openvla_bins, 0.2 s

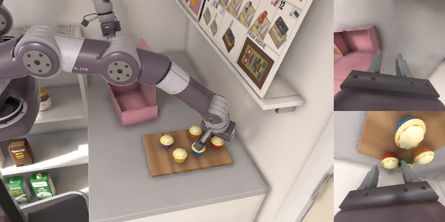R 179 88 907, 24 42 88, -84 -36 40, 62. L -220 -255 1142, 14 86 49, -10 -48 87, 39. Base. Camera 683, 4 -78 -63

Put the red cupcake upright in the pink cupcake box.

128 135 133 128 128 128 169 128 128 128 128 128 128 105 128 128 128
